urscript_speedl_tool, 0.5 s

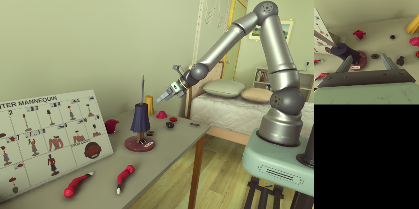R 48 268 985, -68 70 24, 44 13 89, 88. Base. Camera 487, 2 29 96, 100 -7 0

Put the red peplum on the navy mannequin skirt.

speedl(in_tool([0.003, 0.233, 0.042, 0.16, -0.13, 0.08]), a=5)
rq_move(51)
set_base([0.000, 0.000, 0.000])
